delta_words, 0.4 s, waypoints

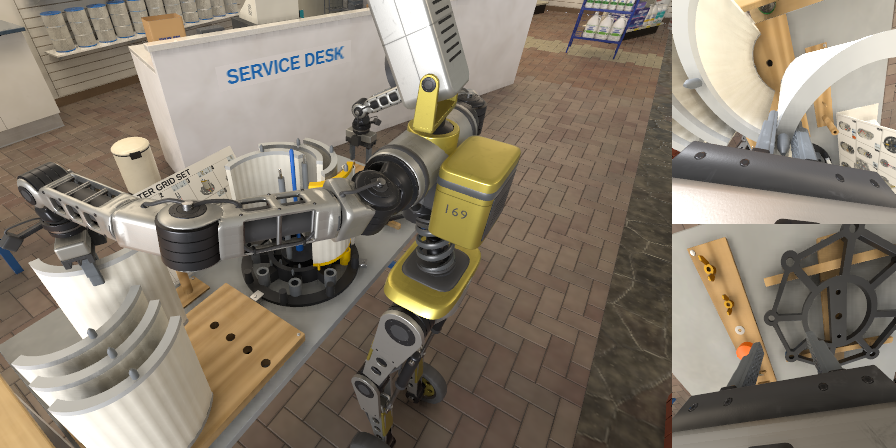R 92 765 1336, 0 100 0, 81 0 -59, 60. L -472 554 522, -1 100 -1, -44 0 90, 19. Base. Camera 887, 0 63 77, 100 0 0

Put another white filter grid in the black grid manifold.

R near 1 tipaway 0 L right 30 up 7 away 44 cw 22 close 19 B501500500
